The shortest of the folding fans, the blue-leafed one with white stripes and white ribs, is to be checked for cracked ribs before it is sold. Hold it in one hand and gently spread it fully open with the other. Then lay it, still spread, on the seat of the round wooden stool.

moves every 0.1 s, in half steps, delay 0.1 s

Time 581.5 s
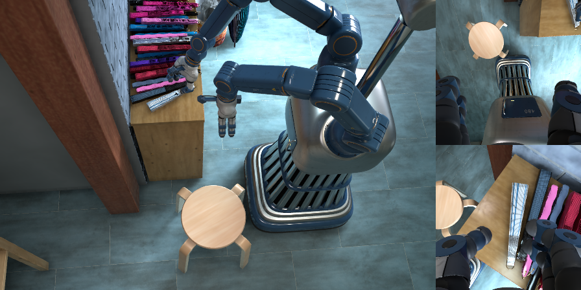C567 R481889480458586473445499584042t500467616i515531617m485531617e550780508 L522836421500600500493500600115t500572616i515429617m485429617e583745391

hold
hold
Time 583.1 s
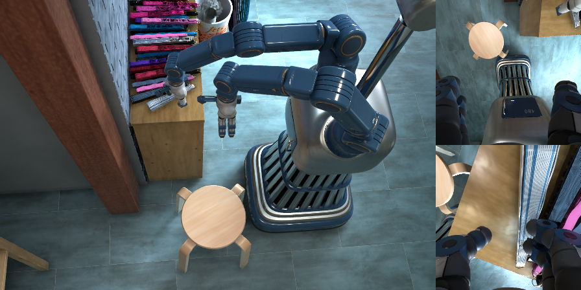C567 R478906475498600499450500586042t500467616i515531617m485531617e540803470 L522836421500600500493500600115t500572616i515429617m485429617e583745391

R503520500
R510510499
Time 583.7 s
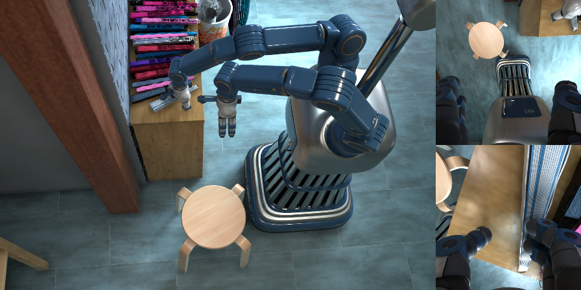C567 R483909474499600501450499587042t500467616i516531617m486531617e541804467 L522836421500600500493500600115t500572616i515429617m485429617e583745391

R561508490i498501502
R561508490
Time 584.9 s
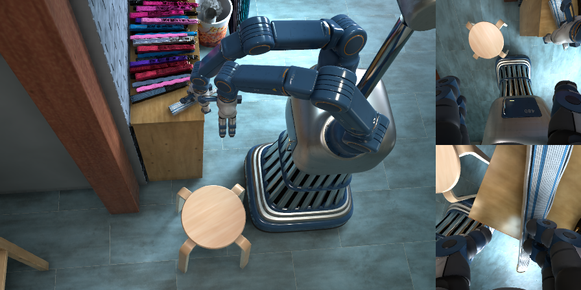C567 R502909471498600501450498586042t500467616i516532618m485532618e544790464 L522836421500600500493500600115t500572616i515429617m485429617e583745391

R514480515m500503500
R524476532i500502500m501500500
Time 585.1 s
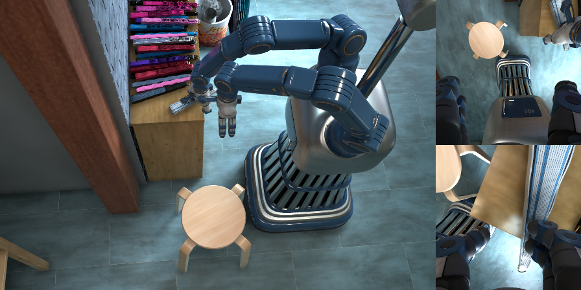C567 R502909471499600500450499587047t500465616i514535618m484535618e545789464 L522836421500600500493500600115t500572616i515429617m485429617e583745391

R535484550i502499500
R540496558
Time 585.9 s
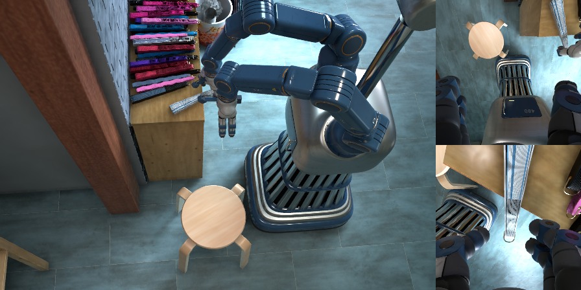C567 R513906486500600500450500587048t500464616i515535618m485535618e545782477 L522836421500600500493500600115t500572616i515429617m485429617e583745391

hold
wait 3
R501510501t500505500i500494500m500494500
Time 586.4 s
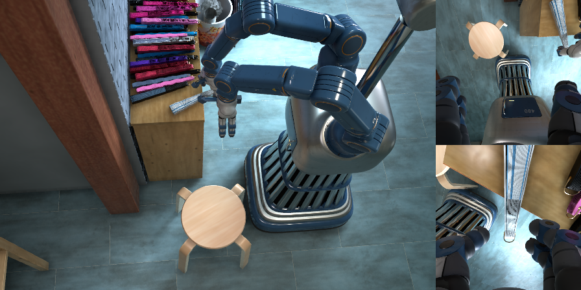C567 R513906486500600500450500587048t500464616i515535618m485535618e545782477 L522836421500600500493500600115t500572616i515429617m485429617e583745391

R504520504
R507528507500502500500t500505500i500494500
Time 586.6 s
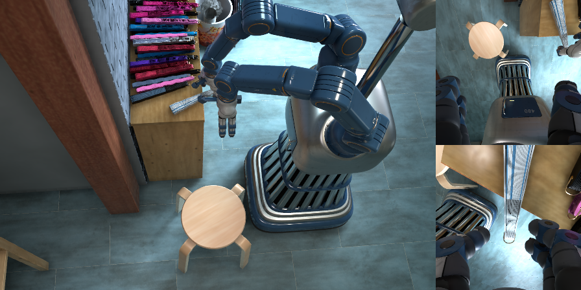C567 R513907486500600500450500587047t500465616i515535618m485534618e545783477 L522836421500600500493500600115t500572616i515429617m485429617e583745391

R508532509t500505500i500494500m500494500
R507528507500502500500t500505500i500494500m500494500
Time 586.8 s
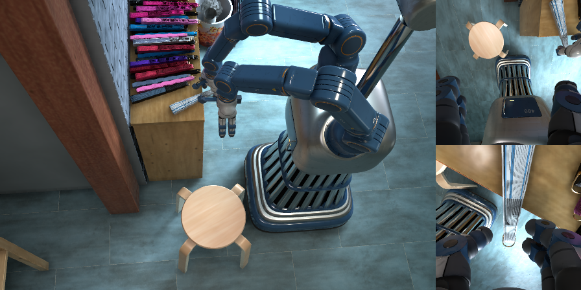C567 R514911487500600500451500587039t500469616i515530618m485530618e544785478 L522836421500600500493500600115t500572616i515429617m485429617e583745391

R507522505t500505500i500494500m500494500
R504512502t500505500i500493499m500494499
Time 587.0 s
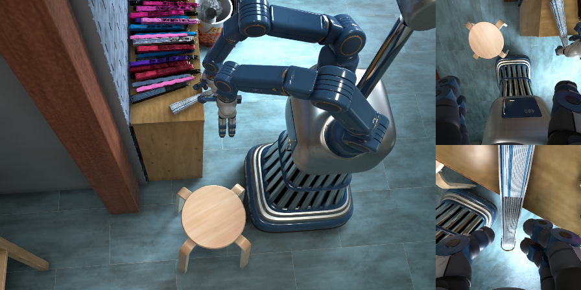C567 R514914487500600500451500587033t500471616i515527618m485527618e543787479 L522836421500600500493500600115t500572616i515429617m485429617e583745391

Rt500505500i500493499m500494499
Rt500505500i500494500m500494500
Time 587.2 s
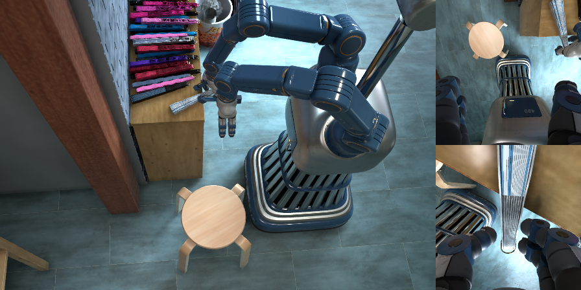C567 R515915488500600500451500587027t500474616i515524618m485524618e543789479 L522836421500600500493500600115t500572616i515429617m485429617e583745391

Rt500505500i500495500m500495500
Rt500505500i500495500m500495500
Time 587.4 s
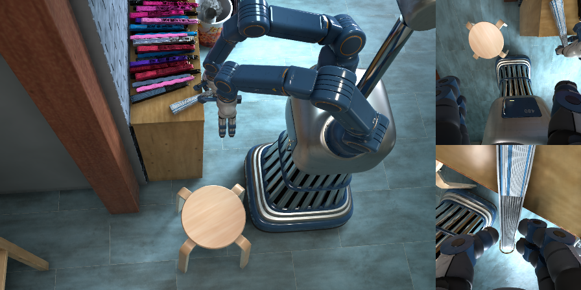C567 R515915488500600500451500587021t500477616i515520618m485521617e543789479 L522836421500600500493500600115t500572616i515429617m485429617e583745391

R501500501m500495500
Rt500499500i500499499m500495500
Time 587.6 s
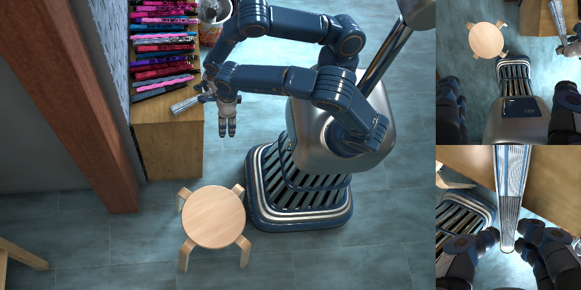C567 R515915488500600500451500587018t500479616i515519618m485518618e543789479 L522836421500600500493500600115t500572616i515429617m485429617e583745391

Rt500504498i500496498m500497498
Rt500512494i500490495m500492495
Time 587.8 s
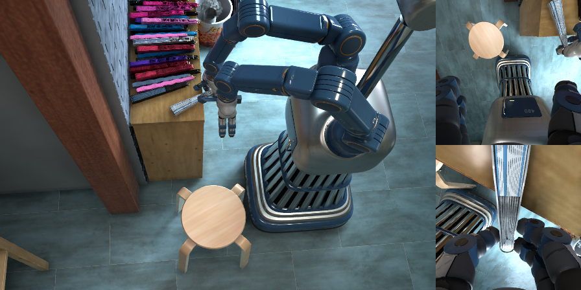C567 R515915488500600500451500587017t500478617i515519618m485518618e543789480 L522836421500600500493500600115t500572616i515429617m485429617e583745391

Rt500519489i500485492m500488492
R500496500t500519487i500484490m500486491 L500500500t500498500i500503500m500503500
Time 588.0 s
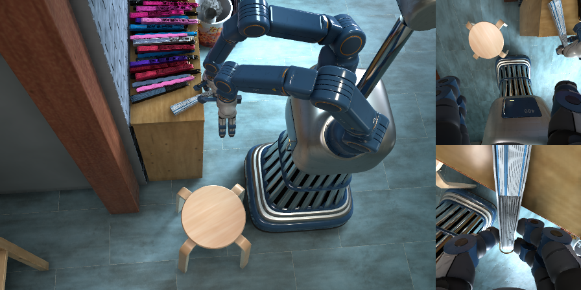C567 R515915488500600500451500587016t500479616i515518618m485516617e543789480 L522836421500600500493500600115t500572616i515429617m485429617e583745391

R503486500t500518488i500483490 L492506494507498502500t500492500i500509500m500509500
R506474500 L482514489515496502500t500488500i500512500m500512500
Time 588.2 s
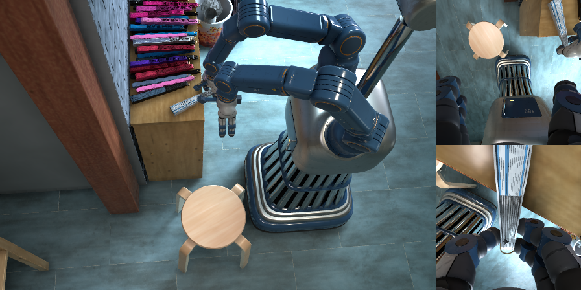C567 R515915488500600500451500587014t500481615i515518618m485516617e543788479 L522836421500600500493500600115t500572616i515430617m485430617e583745391

R511456498499502499500 L475522485524494502500t500489500i500511500m500511500
R516442494494502497500t500517489 L470528482528494501500t500489499i500510499m500510499
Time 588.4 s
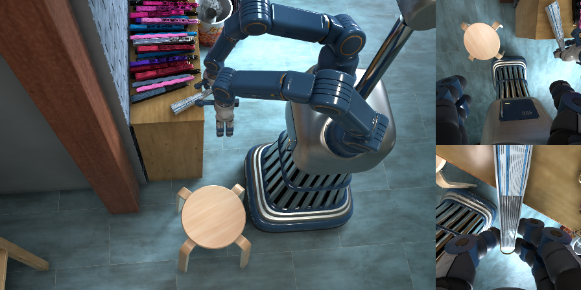C567 R516911488500600500451500587014t500481615i515518618m485517617e544786479 L519838420499600508492492599102t500563616i515439618m485439618e582746389

R517432477485502492500 L467530482531492501500t500489500i500511500m500511500
R516430458477506486500 L467530482532492503500t500489500i500511500m500511500
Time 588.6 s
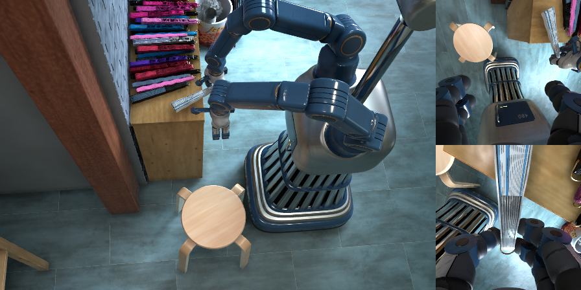C567 R517904487501600497452504588014t500481615i515518618m485517617e546780480 L516841418499598519489481598091t500557616i515444618m485444618e579748385

R514438441467508482500 L465530480531492504500t500488500i500512500m500512500
R512450427458510478500e507488537 L465530480530492503500t500489500i500511500m500511500
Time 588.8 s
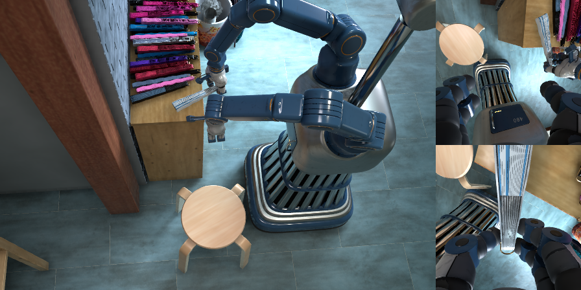C567 R519896481507599486455515588014t500481615i515518618m485517617e549774482 L512845416497595530486470594078t500551616i515450618m485450618e577751380

R509458424454510477500 L465530480530492503500i500507500m500507500
R508460425453510475500 L465530480530492503500t500494499i500505499m500505499
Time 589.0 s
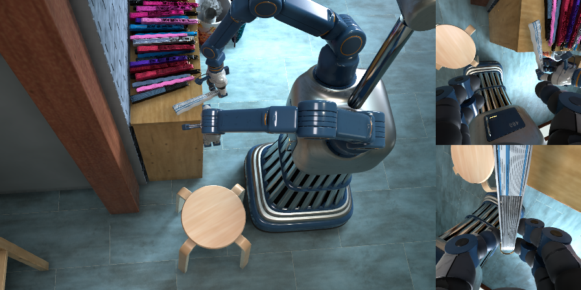C567 R520891473514594470460533586014t500481615i515518618m485517617e550772486 L508848414496591541484459590066t500545616i515456618m485456618e574755375

R508460425454510474500 L465530480531492504500t500498500i500502500m500502500
R509458424456510475500 L467530482531494504500t500497500i500502500m500502500
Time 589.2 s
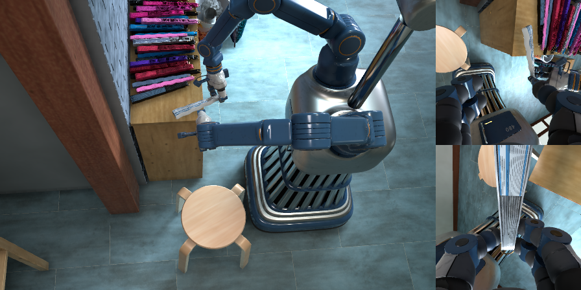C567 R520887465520586454467550580014t500481615i515518618m485517617e550773490 L504851412494586550482449584061t500542616i515459617m485459617e571760370

R509460424454512477500 L467530482530494503500t500488497i500510498m500510498
R509460424454512477500 L467530482531492501500t500498500i500502500m500502500
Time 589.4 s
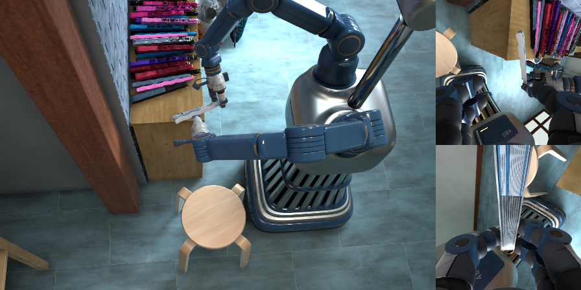C567 R521882456526576440475565571014t500481615i515518618m485517617e549776494 L500855410492580560480440577059t500541616i515460617m485460617e568767364

R509460424454510477500 L467530482531492501500t500494499i500505499m500505499
R509460424454510477500 L467530479531492504500t500503501i500499501m500499501
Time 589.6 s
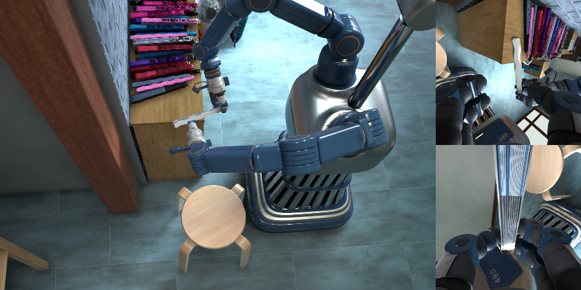C567 R522879450528565430481575563014t500481615i515518618m485517617e548779497 L498857408490574566479433571049t500536615i515464617m485464617e566774359

R509460424454510477500 L467530482531492504500
R509462427457510477500 L468530483530492503500
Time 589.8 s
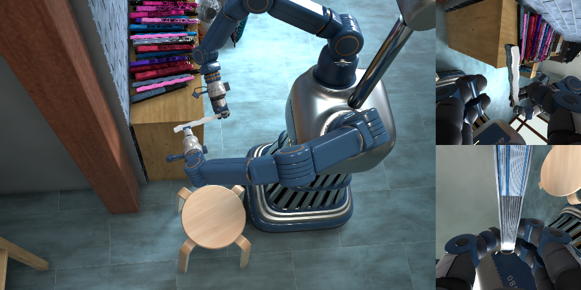C567 R523874440530546417493588546014t500481615i515518618m485517617e546783499 L493862405487564576477423560050t500536615i515464617m485464617e564782355

R508468438463510480500 L472526485524494502500i500499500m500499500
R506474451471508486500 L479518486518494502500
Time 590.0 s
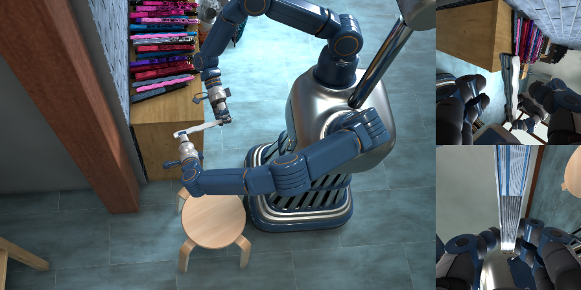C567 R523870432530530410502595532014t500481615i515518618m485517617e545788500 L489865404484555582476417551053t500538616i515463617m485463617e562790351

R505484473485504492500 L489508494511496500500t500501500
R503494492494502497500 L499502499
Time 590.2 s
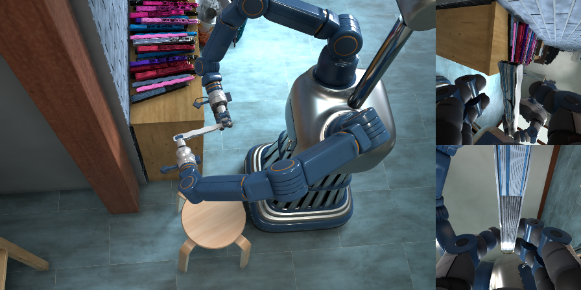C567 R524868428529521407506597524014t500481615i515518618m485517617e544791500 L487866403483551584476415546053t500538616i515463617m485463617e561796350

hold
hold
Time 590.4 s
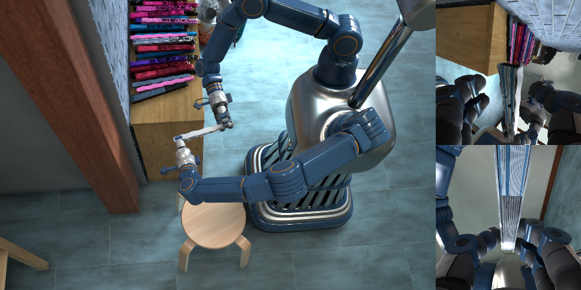C567 R524867427529519406507597522014t500481615i515518618m485517617e543792501 L487867402482549585475414545054t500539616i515463617m485463617e561798349

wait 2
R503500500
hold
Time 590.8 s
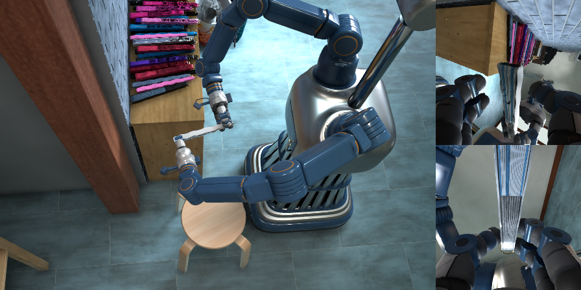C567 R524867427529519406507597522014t500481615i515518618m485517617e543792501 L487867402482549585475414545054t500539616i515463617m485463617e561797349

hold
hold
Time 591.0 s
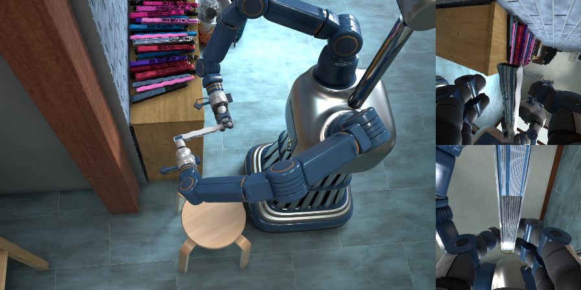C567 R524868427529519406507597522014t500481615i515518618m485517617e543792501 L487867402482549585475414545054t500539616i515463617m485463617e561797349

L496504517
L493510534500500503500
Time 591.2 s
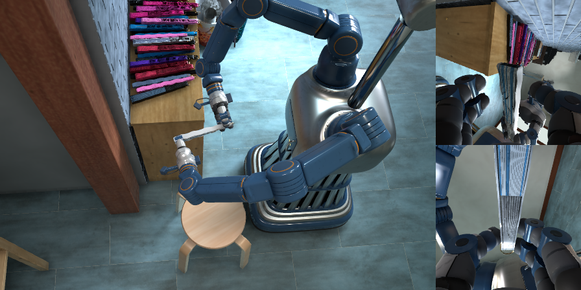C567 R524868427529519406507597522014t500481615i515518618m485517617e543792501 L487867403482549585475414545054t500539616i515463617m485463617e561797349

L491516543
L491520543
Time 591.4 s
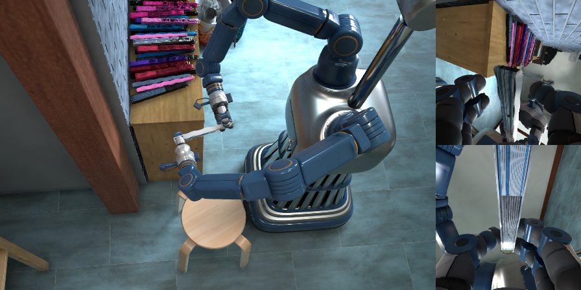C567 R524868427529519406507597522014t500481615i515518618m485517617e543792501 L486868407482549585476414545054t500539616i515463617m485463617e560798351

L496524531
L501524513
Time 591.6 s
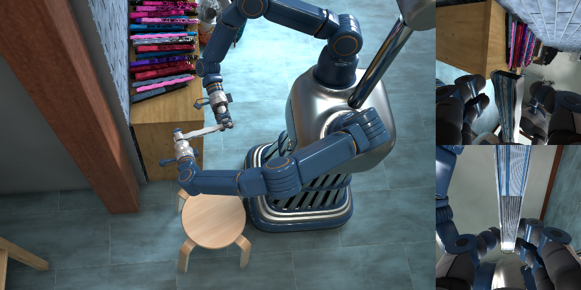C567 R524868427529519406507597522014t500481615i515518618m485517617e543792501 L485871412482549585476414545054t500539616i515463617m485463617e558800353

R497498500500504500500 L503518494499496499500
R494496500499510499500 L502508482499492496500
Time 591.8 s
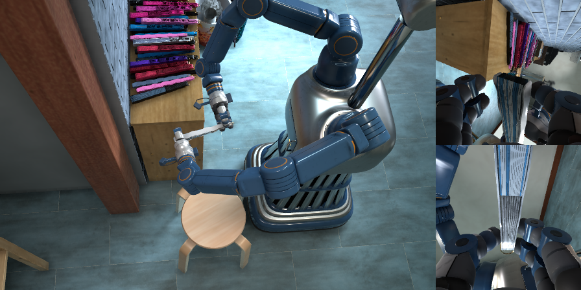C567 R524868427529519406507597522014t500481615i515518618m485517617e543792501 L485873412482549585476414545054t500539616i515463617m485463617e557802353

R493490501500516497500 L501502477498488491500
R487488501502522496500 L501504475498484489500
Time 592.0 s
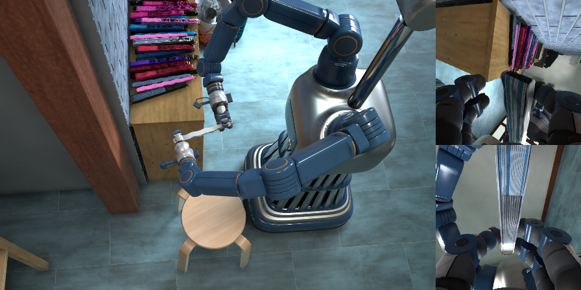C567 R523867427524518405509597521014t500481615i515518618m485516617e544792502 L485874410480550584473415544054t500539616i515463617m485463617e558802353

R486488499503526494500e511476512 L500504473496482487500
R486488499503528494500t500516490i499482489m500486491 L500504473496482487500
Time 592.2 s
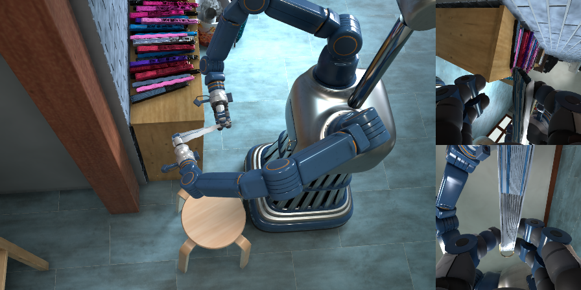C567 R522866427516518403513597521014t500481615i515518618m485516617e545790503 L485875407477552582466417543054t500539616i515463617m485463617e559801352

R487488501502524496500 L501502477496484490500
R491490502501518499500 L504502483496488493500
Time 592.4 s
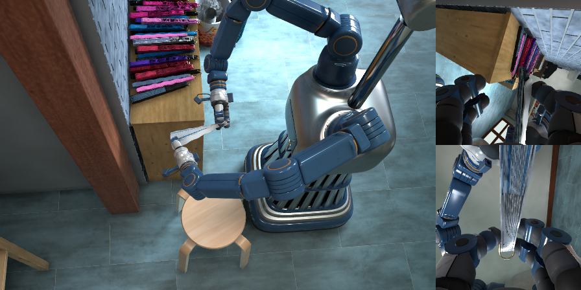C567 R520865427507519402517596520014t500481615i515518618m485516616e546787504 L485875405474555580459419542054t500540616i515463617m485463617e559799351

R496494501501510499500 L499492490499494496500
R497498500500504500500t500517489i500482489m501488493 L497482497503498500500t500499500
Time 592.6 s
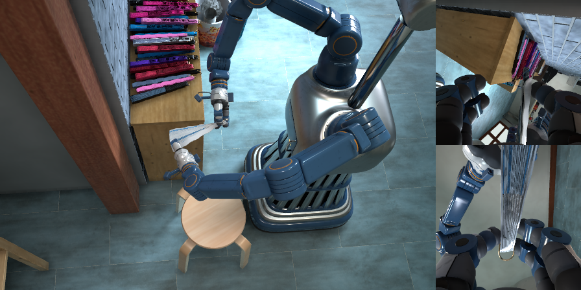C567 R519864427502520402519596520014t500481615i515518618m484515616e547786506 L485875403472556578456421541054t500540616i515463617m485463617e560797351

R500500500 L490474507512502508500
L487470515523504514500
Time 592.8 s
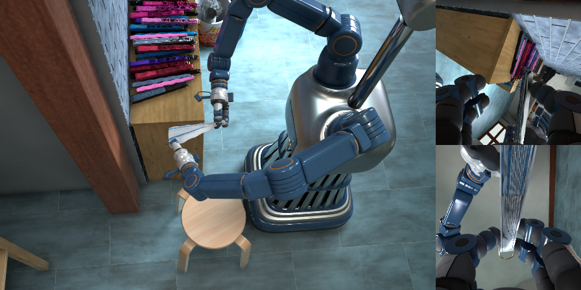C567 R519864427501520402520596520014t500481615i515518618m485516616e547786506 L484873403471554579456419540054t500539616i515463617m485463617e561796351

L485478516528504515500
L488486514526504514500
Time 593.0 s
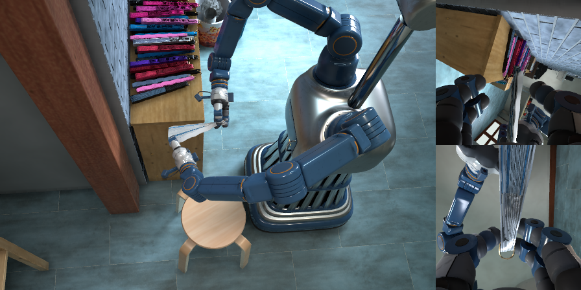C567 R519864427501520402519596520014t500481615i515518618m485516616e547786506 L483870405470545584461414532054t500539616i515463617m485463617e561799349

L494494511515502508500
L498496504506500503500
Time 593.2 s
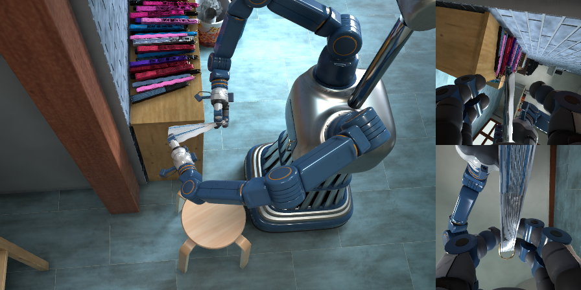C567 R519864427501520402519596520014t500481615i515518618m485516616e547786506 L482869406470536588465410525054t500539616i515463617m485463617e561804347

hold
hold
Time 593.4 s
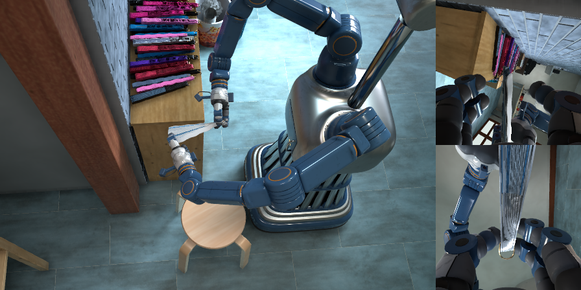C567 R519864427501520402519596520014t500481615i515518618m485516616e547786506 L481869406469535589466409524054t500539616i515463617m485463617e561806347

L500502503503502500500t500497500i500503500m500503500
L500502506506504503500t500495500i500505500m500505500
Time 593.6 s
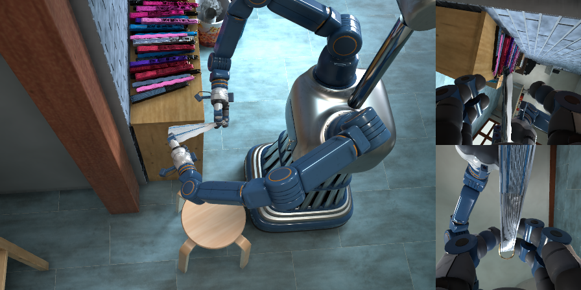C567 R519864427501520402519596520014t500481615i515518618m485516616e547786506 L481869406469535589466409524054t500539616i515463617m485463617e561806347

L498500507507504505500t500495500
L497498506507502505500t500495500i500505500m500505500
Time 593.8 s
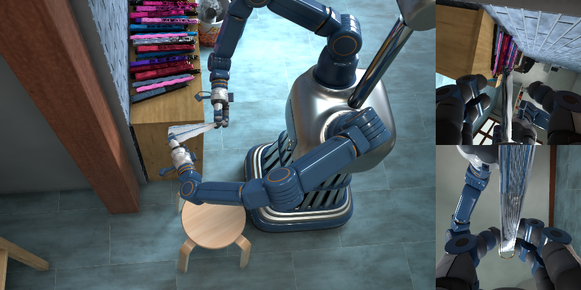C567 R519864427501520402519596520014t500481615i515518618m485516616e547786506 L481869407470533590467408522050t500537616i515464617m485464617e560808347

Lt500495500i500505500m500505500
L501500501t500495500i500505500m500505500
